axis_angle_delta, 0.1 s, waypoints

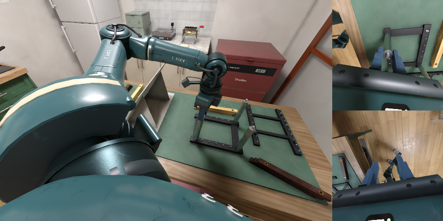R 388 -391 322, 0 1 -100, -73 -68 0, 46. L 399 305 193, 0 0 -100, 92 38 0, 22. Base. Head 57 43. Camera 74 70 567, 40 62 -68, 84 -54 0

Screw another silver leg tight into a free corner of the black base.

right position: 0.0 0.0 0.0; rotation: 0.06 -0.07 1.00 0.3
left position: 0.0 0.0 -0.4; rotation: 0.39 0.58 -0.71 0.7; gripper: 0.0
base: 0.0 0.0 0.0
head: -0.1 0.0
